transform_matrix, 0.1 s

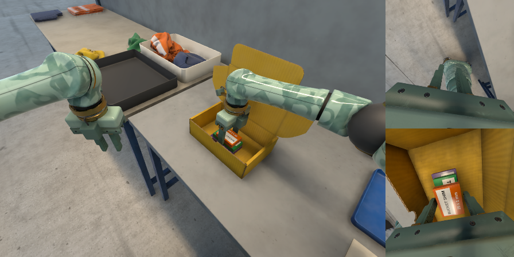R 564 -128 49, 0 1 -100, 64 -77 -1, 64. L 446 220 139, 0 0 -100, 0 -100 0, 28. Base. Head 0 46. Camera 147 0 515, 70 0 -72, 0 -100 0
right matrix: 0.770 0.639 0.000 0.564 0.639 -0.769 0.010 -0.128 0.006 -0.008 -1.000 0.049; gripper: 0.064
left matrix: 1.000 0.002 -0.002 0.446 0.002 -1.000 -0.005 0.220 -0.002 0.005 -1.000 0.139; gripper: 0.028
base: 0.000 0.000 0.000
head: -0.002 0.800

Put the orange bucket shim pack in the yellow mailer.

right matrix: 0.770 0.638 -0.002 0.564 0.638 -0.770 0.011 -0.128 0.005 -0.010 -1.000 0.050; gripper: 0.069
